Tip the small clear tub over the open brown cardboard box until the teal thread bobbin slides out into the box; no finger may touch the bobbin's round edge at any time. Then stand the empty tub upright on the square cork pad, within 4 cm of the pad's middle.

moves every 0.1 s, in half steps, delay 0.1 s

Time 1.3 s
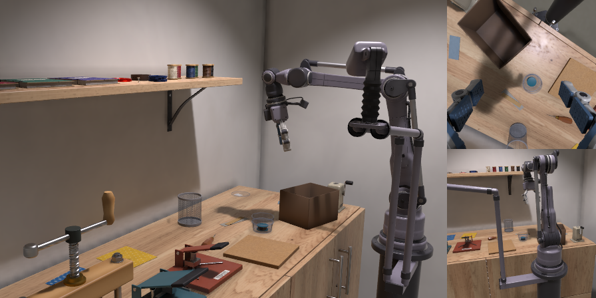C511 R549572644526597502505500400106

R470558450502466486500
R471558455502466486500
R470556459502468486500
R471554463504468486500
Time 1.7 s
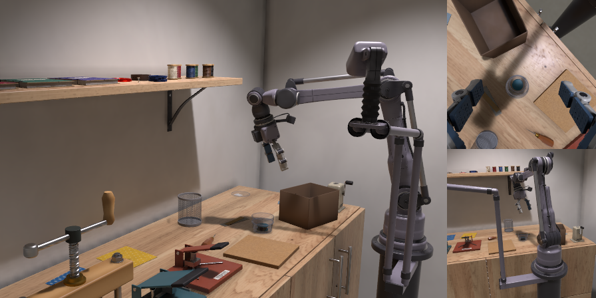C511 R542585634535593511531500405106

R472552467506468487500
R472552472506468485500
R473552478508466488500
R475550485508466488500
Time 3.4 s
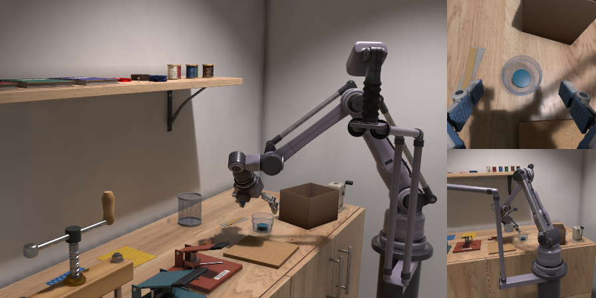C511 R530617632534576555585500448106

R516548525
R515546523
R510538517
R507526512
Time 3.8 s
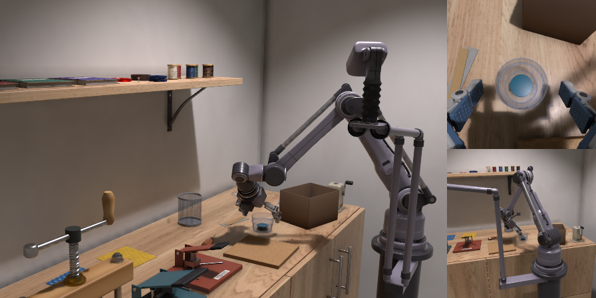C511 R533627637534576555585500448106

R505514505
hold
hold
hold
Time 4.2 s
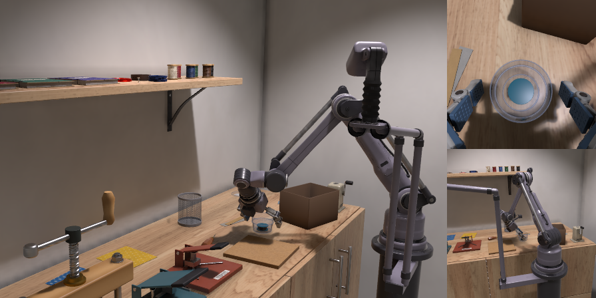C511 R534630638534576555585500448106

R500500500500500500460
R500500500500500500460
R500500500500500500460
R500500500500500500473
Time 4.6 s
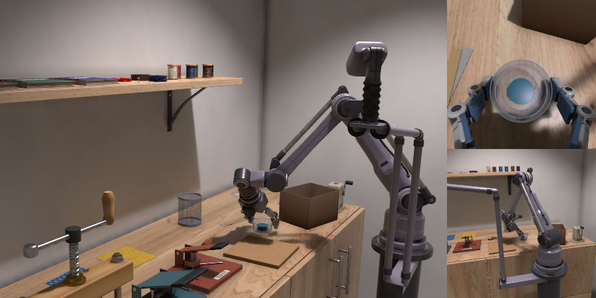C511 R534629638534576555585500448069

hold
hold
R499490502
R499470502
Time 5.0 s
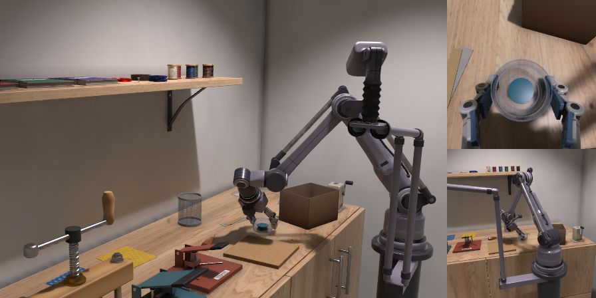C511 R534629638534576555585500448069

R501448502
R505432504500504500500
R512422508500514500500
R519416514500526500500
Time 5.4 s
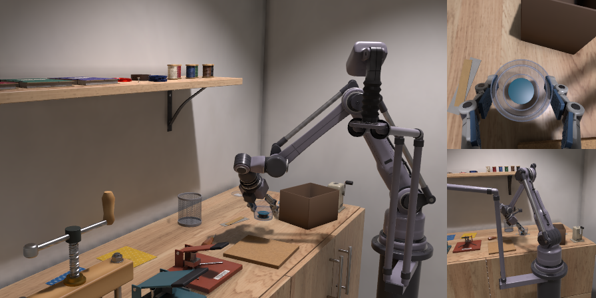C511 R535615639536577553583500444070

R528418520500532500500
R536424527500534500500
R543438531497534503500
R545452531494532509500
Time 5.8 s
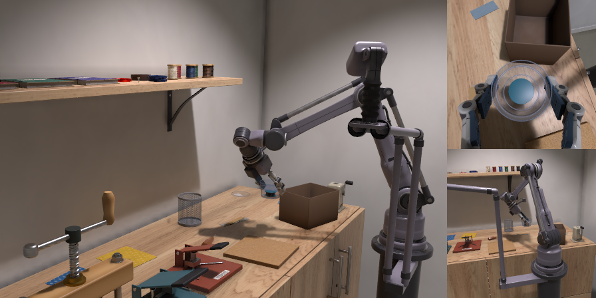C511 R543598644547578541566500425071

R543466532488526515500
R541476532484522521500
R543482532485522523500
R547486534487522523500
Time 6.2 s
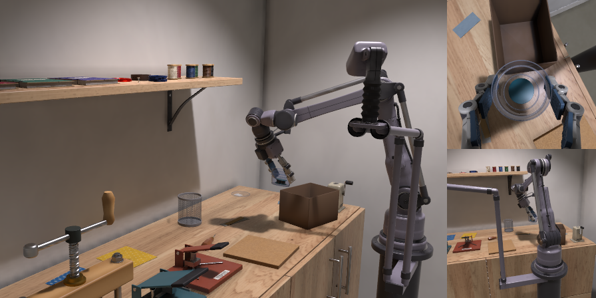C511 R553592651541588524550500414070

R550490537487520523500
R555492542489520524500
R558492545492518521500
R560496545494512513500
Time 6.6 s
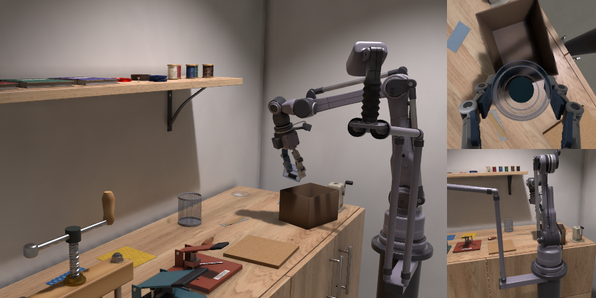C511 R565590660527596511537500407070

R548498536498506506500
R524500519
hold
R498500499
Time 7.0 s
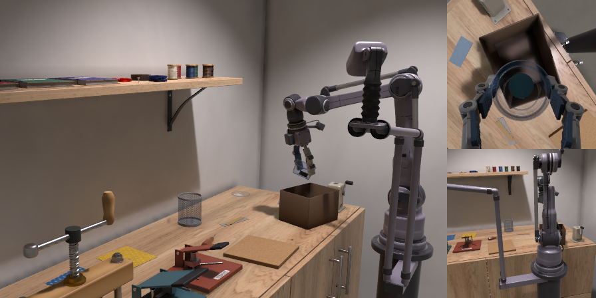C511 R571590665524597509534500406070

hold
hold
R500500500494500513500
R498500499489500526500
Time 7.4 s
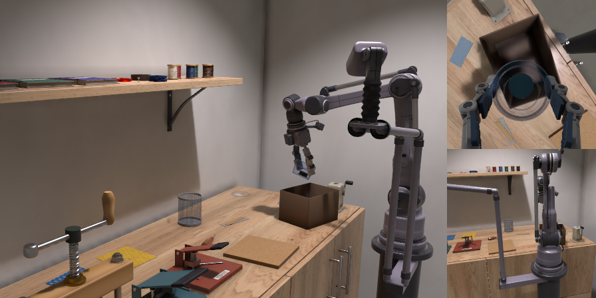C511 R571590665521597508534500406069

R498500499487500532500
R496500499489500534500
R496500499488500536500
R498500499486500536500
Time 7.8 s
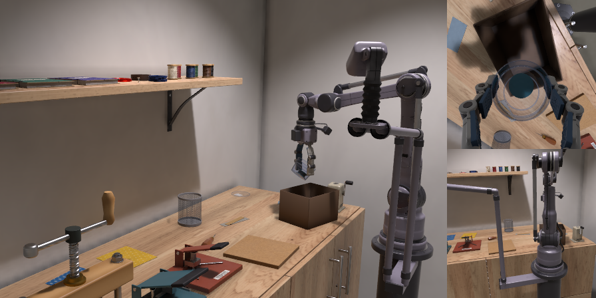C511 R570590664495600499534500406070

R498498499486500536500
R496498499487500534500
R499500498487500534500
R499500498487500534500
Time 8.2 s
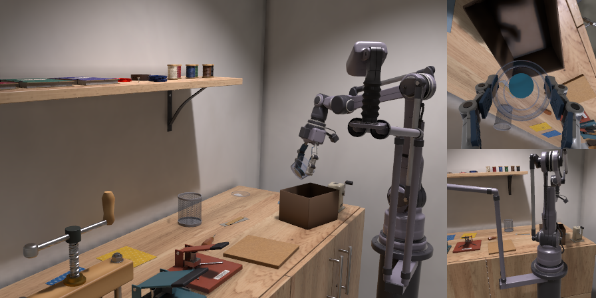C511 R569590664469594489534500406070

R498498499488500536500
R498498499487500534500
R498500499487500534500
R498500499487500534500
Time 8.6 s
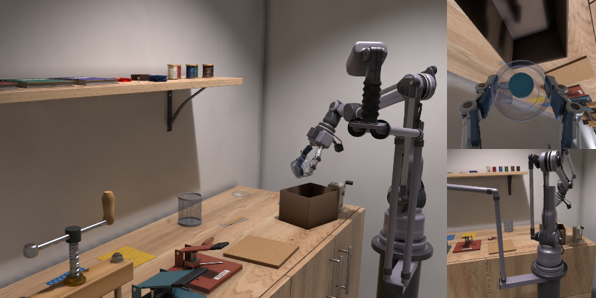C511 R569590664445581480534500406070

R498498499486500536500
R498498499487500534500
R499498498487500534500
R499498498486500536500
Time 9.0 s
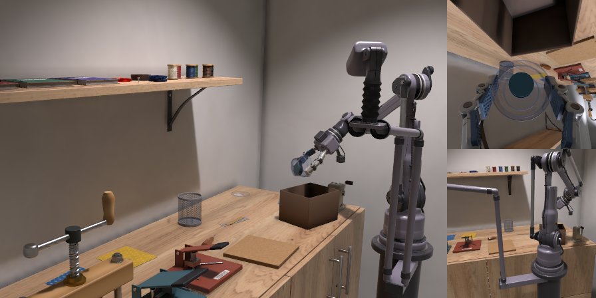C511 R568589664426562473534500406070

R498498499486498536500
R498498499487498534500
R498498499487500532500
R498498499490500530500
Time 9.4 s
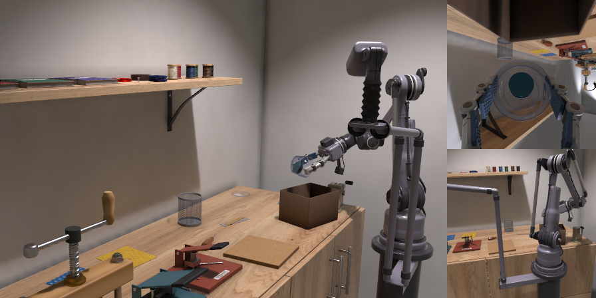C511 R568589663413537468534500406070

R500498500491500526500
R500498500492500521500
R500498500495500511500
R500500500
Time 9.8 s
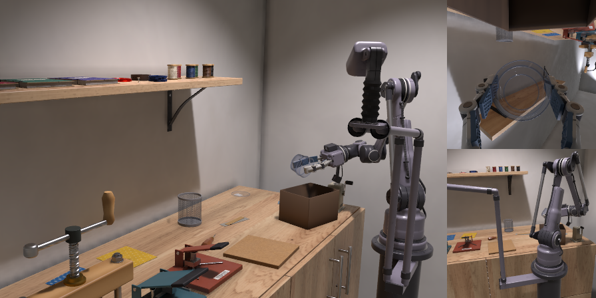C511 R568588663408521467534500406070

hold
hold
R494500492506498487500
R490500483509498475500
R490500476513496468500
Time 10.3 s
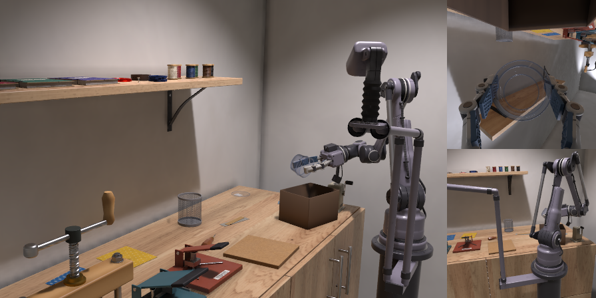C511 R567588662410528466535500406070

R488500474513492468500
R485500471515488469500
R484500469515486469500
R485500465514484471500
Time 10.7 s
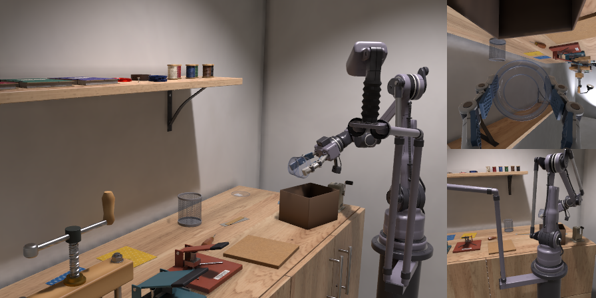C511 R564588656422552465542500409070

R483500462516484473500
R482500460516482473500
R480500459516482473500
R478500459518480474500
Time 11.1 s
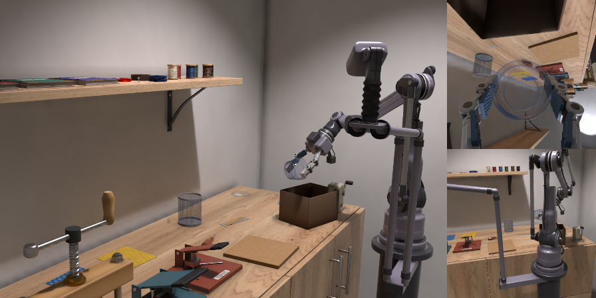C511 R560589648441572463553500415070

R477502456519480476500
R477502454519482476500
R477502454521482477500
R477504454520480479500
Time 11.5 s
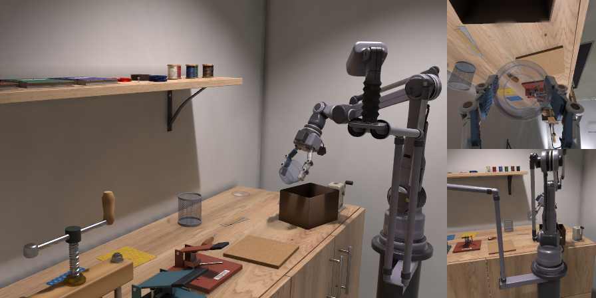C511 R555589638462586467565500424070

R477504454522480479500
R477504454522482479500
R478506452522482479500
R475508454524480482500
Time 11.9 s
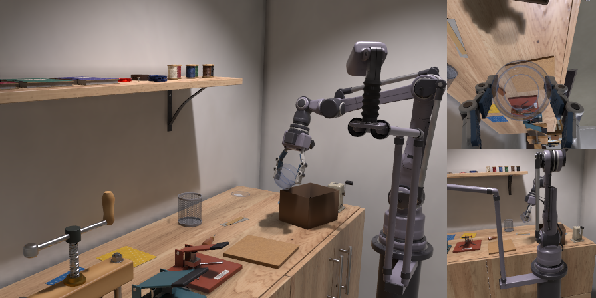C511 R549590627484597481577500436070

R475508456526480482500
R477508456526480482500
R479510457525482484500
R478512459527482485500
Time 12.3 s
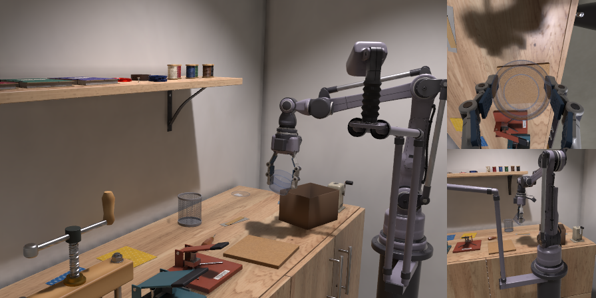C511 R545592618498600497585500447070

R478512459527480485500
R480514461527480487500
R481514464528482489500
R480516466528480489500
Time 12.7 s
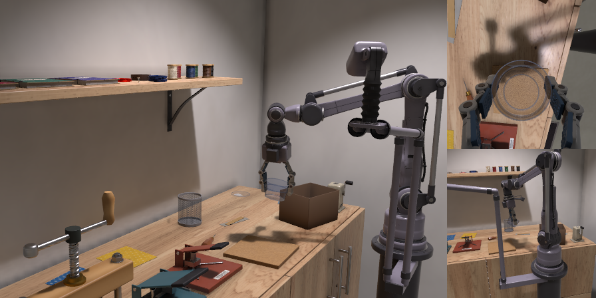C511 R540595610508598519592500460070

R482516466528480489500
R484518469530482490500
R483520471531482492500
R485520473531482494500
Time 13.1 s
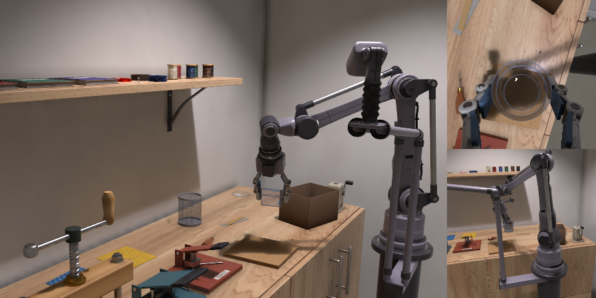C511 R536599603511590542597500474070

R485524473531482494500
R482538468526484495500
R481552464519486497500
R484568469509492498500
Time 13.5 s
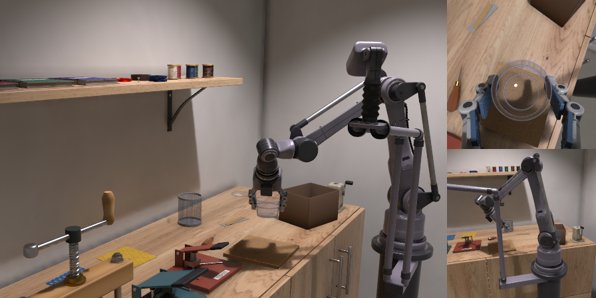C511 R532606596508578562599500487070

R488576476502496499500
R492572485
R498560493
R501544498
